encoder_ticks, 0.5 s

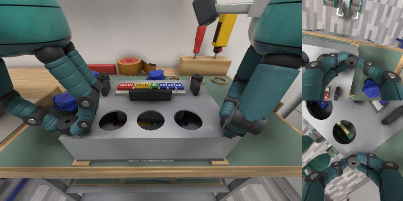R joints 110 57 -98 136 91 -67 137, 300 -111 106, 1 0 -100, 79 -61 1, 14, tips 0 -16 145, 12 15 146, -12 15 147. L joints 118 56 -108 135 -87 59 -164, 300 114 105, 0 0 -100, -14 99 0, 17, tips 0 17 146, 12 -16 146, -12 -17 147. Torso joints 472. Base. Head 0 37. Camera 195 0 217, 80 0 -60, 0 -100 0
3295,2697,936,3591,3079,1283,3606,14,0,-16,145,12,15,146,-12,15,147,3393,2686,821,3589,1058,2720,180,17,0,17,146,12,-16,146,-12,-17,147,472,0,0,2048,2047,2470

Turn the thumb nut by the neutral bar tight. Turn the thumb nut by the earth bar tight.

3310,2700,927,3593,3085,1292,3875,25,0,-21,146,12,21,147,-12,20,147,3398,2689,824,3593,1059,2724,154,25,0,21,146,12,-20,146,-12,-20,147,471,0,0,2048,2046,2469
